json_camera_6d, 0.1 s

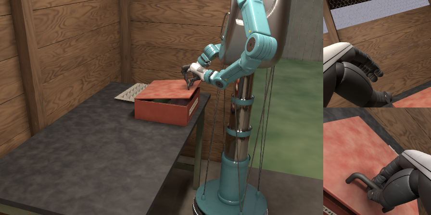R 164 -136 1908, -3 92 40, -95 -15 27, 0, tips 15 42 123, 21 51 125, 5 48 124. L 135 -159 1657, -42 28 86, 67 74 8, 32, tips 15 -23 125, 21 -70 125, 4 -70 126. Base. Camera 1618, 1 -92 -39
{"right": {"position": [0.164, -0.136, 1.908], "rotation": [-0.305, 0.369, -0.878, -0.952, -0.145, 0.269], "gripper": 0.000, "thumb": [0.015, 0.042, 0.123], "index": [0.021, 0.051, 0.125], "middle": [0.005, 0.048, 0.124]}, "left": {"position": [0.135, -0.159, 1.657], "rotation": [0.616, -0.612, 0.496, 0.668, 0.740, 0.083], "gripper": 0.032, "thumb": [0.015, -0.023, 0.125], "index": [0.021, -0.070, 0.125], "middle": [0.004, -0.070, 0.126]}, "base": [0.000, 0.000, 0.000]}

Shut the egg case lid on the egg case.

{"right": {"position": [0.169, -0.124, 1.913], "rotation": [-0.306, 0.367, -0.878, -0.950, -0.172, 0.259], "gripper": 0.000, "thumb": [0.016, 0.062, 0.115], "index": [0.019, 0.032, 0.116], "middle": [0.005, 0.042, 0.121]}, "left": {"position": [0.136, -0.159, 1.657], "rotation": [0.617, -0.611, 0.496, 0.667, 0.740, 0.083], "gripper": 0.032, "thumb": [0.015, -0.023, 0.125], "index": [0.021, -0.070, 0.125], "middle": [0.004, -0.070, 0.126]}, "base": [0.000, 0.000, 0.000]}
